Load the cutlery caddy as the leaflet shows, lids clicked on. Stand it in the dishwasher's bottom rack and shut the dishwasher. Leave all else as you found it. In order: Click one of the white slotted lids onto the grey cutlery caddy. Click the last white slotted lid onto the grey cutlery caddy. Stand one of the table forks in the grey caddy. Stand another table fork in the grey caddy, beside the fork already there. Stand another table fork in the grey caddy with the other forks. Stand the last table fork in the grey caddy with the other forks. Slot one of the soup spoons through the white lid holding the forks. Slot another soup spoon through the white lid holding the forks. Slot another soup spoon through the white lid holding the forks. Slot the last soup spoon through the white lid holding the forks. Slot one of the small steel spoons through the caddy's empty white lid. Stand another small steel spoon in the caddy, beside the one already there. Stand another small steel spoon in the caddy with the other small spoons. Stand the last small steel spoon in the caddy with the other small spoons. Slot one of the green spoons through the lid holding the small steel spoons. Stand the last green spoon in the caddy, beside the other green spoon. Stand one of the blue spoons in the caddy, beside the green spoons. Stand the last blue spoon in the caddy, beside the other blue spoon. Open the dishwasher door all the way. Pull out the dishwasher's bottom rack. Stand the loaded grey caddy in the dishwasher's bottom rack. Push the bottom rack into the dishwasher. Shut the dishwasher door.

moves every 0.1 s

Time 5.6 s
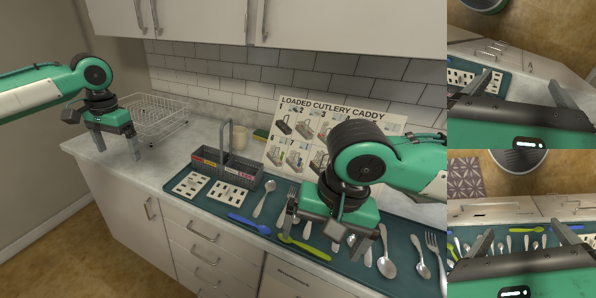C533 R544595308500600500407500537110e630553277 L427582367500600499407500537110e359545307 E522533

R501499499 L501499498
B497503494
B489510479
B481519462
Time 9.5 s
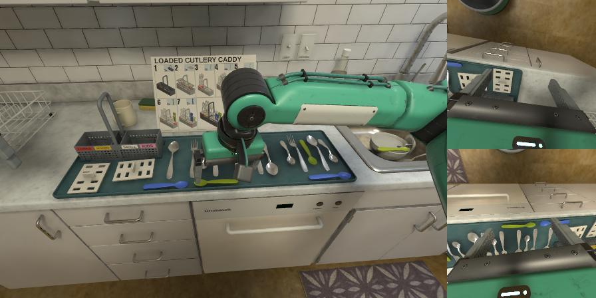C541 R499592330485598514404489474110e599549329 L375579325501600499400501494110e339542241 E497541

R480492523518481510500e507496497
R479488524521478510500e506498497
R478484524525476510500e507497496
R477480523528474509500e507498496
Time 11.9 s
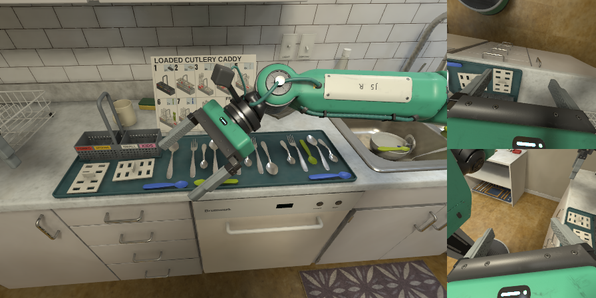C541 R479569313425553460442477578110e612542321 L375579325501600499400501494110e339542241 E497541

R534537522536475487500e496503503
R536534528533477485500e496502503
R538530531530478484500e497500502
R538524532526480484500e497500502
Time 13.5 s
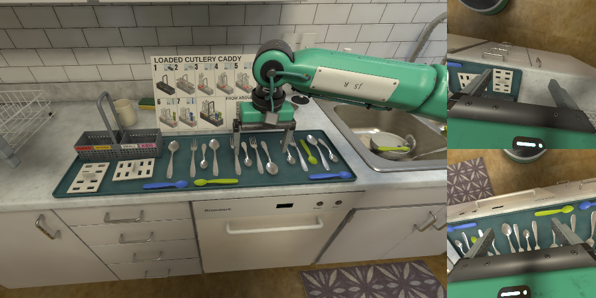C541 R522590349500600500400500493110e610543322 L375579325501600499400501494110e338542241 E497541

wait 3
R502499498
R502499497
hold
hold
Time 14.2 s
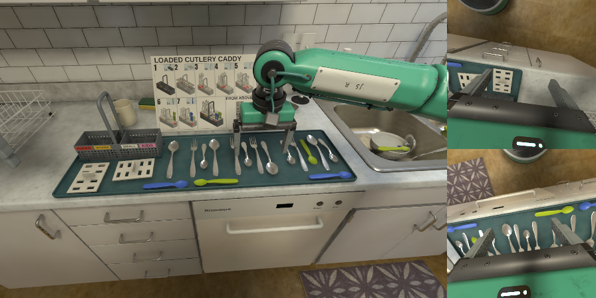C541 R522590348500600500400500493110e611543322 L375579325501600499400501494110e338542241 E497541

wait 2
L502499501500498501500
L504498505500495501500
L508498512500491502500
L512500518501487503500e506489523
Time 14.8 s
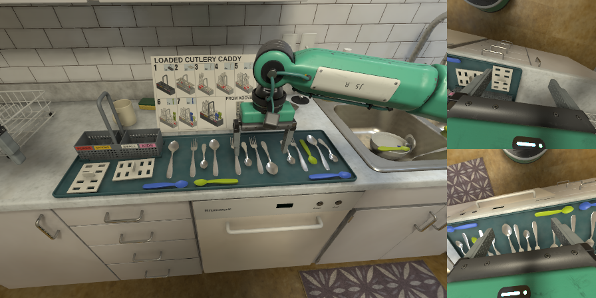C541 R522590348500600500400500493110e611543322 L375579327500600499401500489110e340539244 E497541

L516501523501483503500e508490530
L522504527502480503500e510491534
L528507531502479503500e513491540
L534511533502478501500e515495543
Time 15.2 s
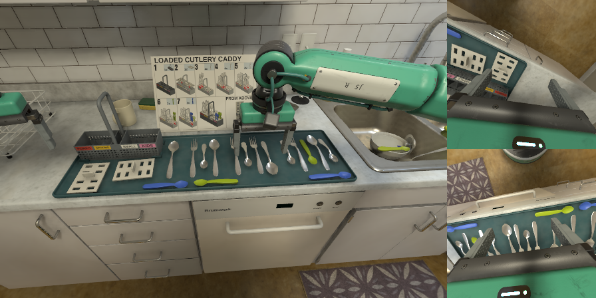C541 R522590348500600500400500493110e611543322 L384581340494600499409494459110e344535258 E497541

L539514533503478500500e517500545
L542518530503479499500e518506544
R501499499 L544520527502481498500e519509543
L543520523501483497500e519513540
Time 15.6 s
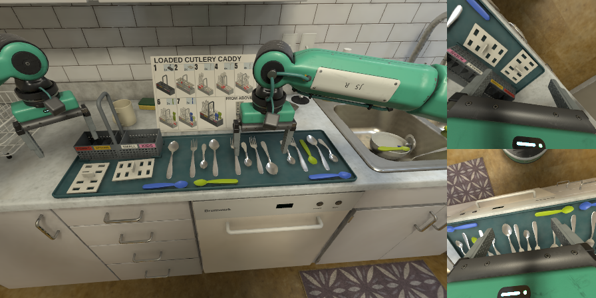C541 R522590348500600500400500493110e610543322 L401589353495600500426496433110e351536276 E497541

L540518518501484496500e517513533
L532516512501487496500e514512525
L524511508501491497500e510511518
L514506504500495498500
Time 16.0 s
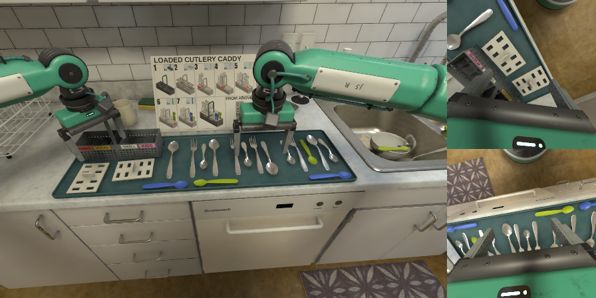C541 R522590348500600500400500493110e610543322 L415596359499600500440499420110e356541287 E497541

hold
hold
hold
hold
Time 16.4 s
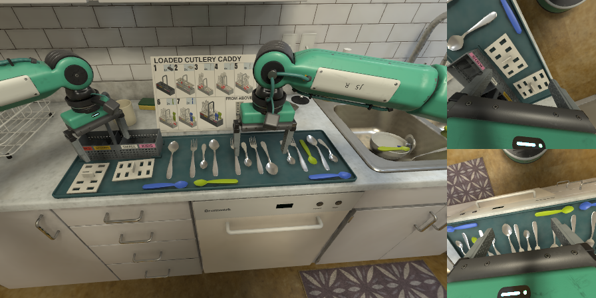C541 R522590348500600500400500493110e610543322 L417597360500600500441500419110e357542288 E497541

hold
L501498498
L501498497
hold
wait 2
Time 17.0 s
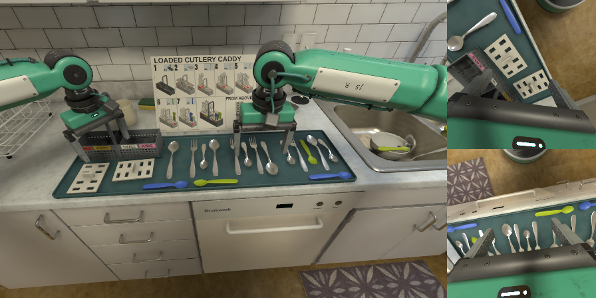C541 R522590348500600500400500493110e610543322 L417596360500600500441500419110e357542288 E497541

L503506503500493500491
L505513506500485500472
L508523511500476500500
L511529514500469500480
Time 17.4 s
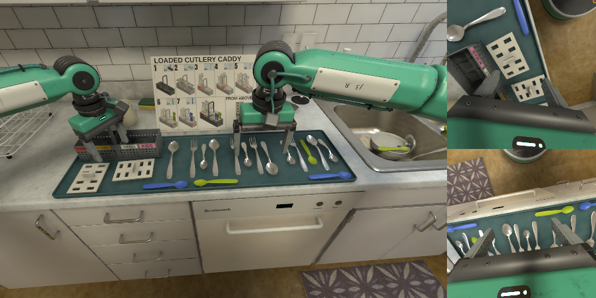C541 R522590348500600500400500493110e610543322 L418602363500600500459500409082e359544291 E497541

L512532516500466500500
L511531515501466500491e515510519
L509525511501473500500e512506514
L506517508501481500500
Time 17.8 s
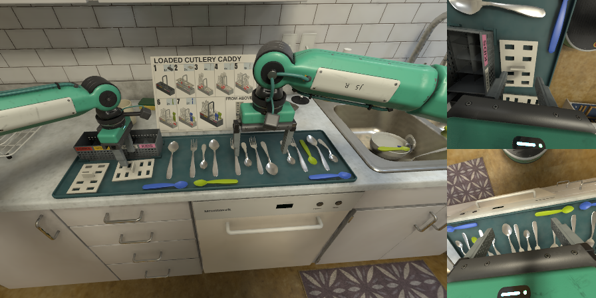C541 R522590348500600500400500493110e610543322 L423616369500600499505499400054e364548297 E497541

L504508504501490500500
hold
hold
L500499498500500500500
hold
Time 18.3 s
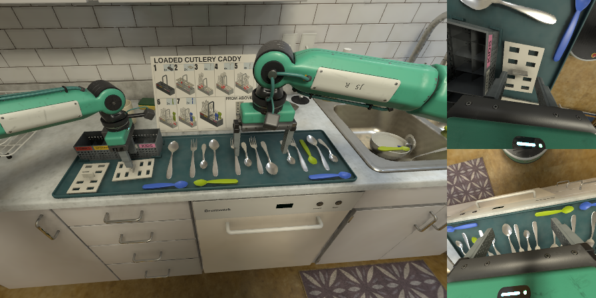C541 R522590348500600500400500493110e610543322 L424618370500600500514500401054e365549299 E497541

L499502499
L498506500
L497512500
L497516500500499500500
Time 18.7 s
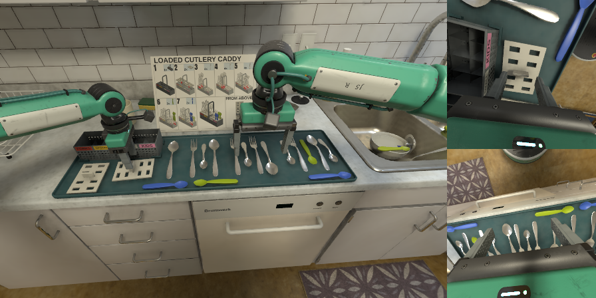C541 R522590348500600500400500493110e610543322 L423621370500600500514500401054e365550299 E497541

L498518500
L499517499
L500512499
L501507499
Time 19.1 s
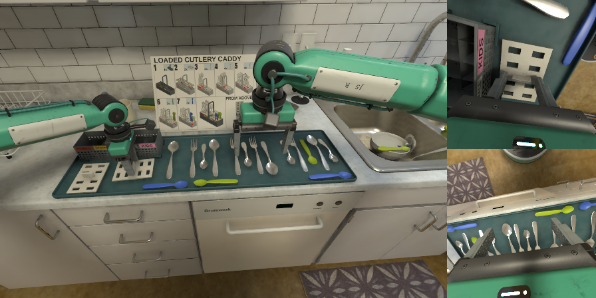C541 R522590348500600500400500493110e610543322 L422628371500600500515500401054e365553299 E497541

hold
hold
L500499499500500500460
L500499499500500500460
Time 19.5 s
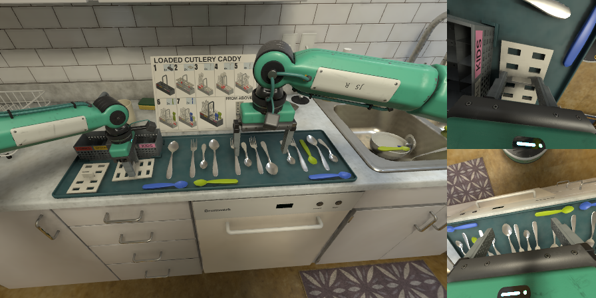C541 R522590348500600500400500493110e610543322 L422629371500600500515500401050e365554299 E497541

L500499499500500500460
L500499499500500500490
L500499499500500500490
L501499499500500500490
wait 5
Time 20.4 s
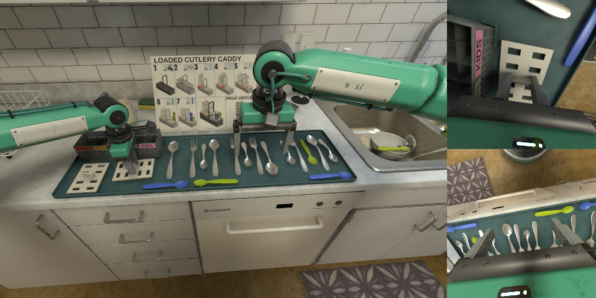C541 R522590348500600500400500493110e610543322 L422629371500600500515500401035e365554300 E497541

L500490499
L500479499e501490500
L500467499e500484498
L501459499
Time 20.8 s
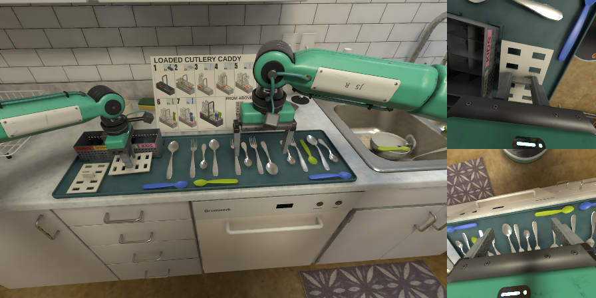C541 R522590348500600500400500493110e610543322 L422619371500600500515500401035e365550299 E497541

L502458506500503500500
L503464517500505500500
L503476531500505501500
L503488540500504501500e529496525
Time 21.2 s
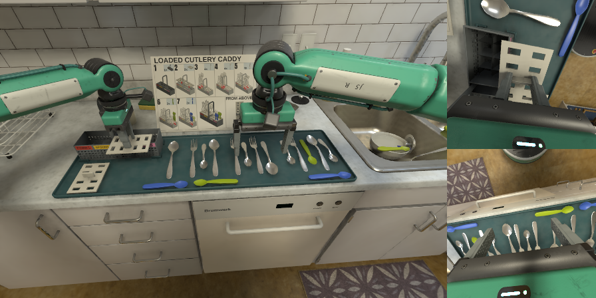C541 R522590348500600500400500493110e610543322 L423606381500600499509499400035e369545302 E497541

L503495536500503500500
L502498526501501500500
L501499513
hold
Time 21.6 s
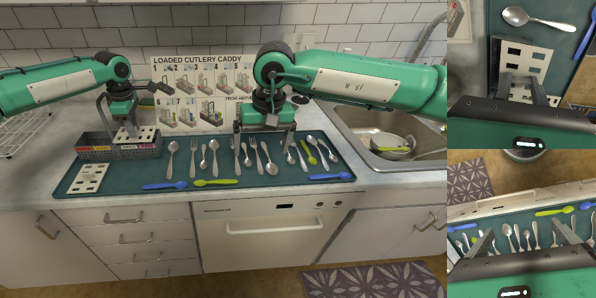C541 R522590348500600500400500493110e610543322 L424606390500600500507500400035e377545309 E497541

hold
hold
L500501503
L499504507
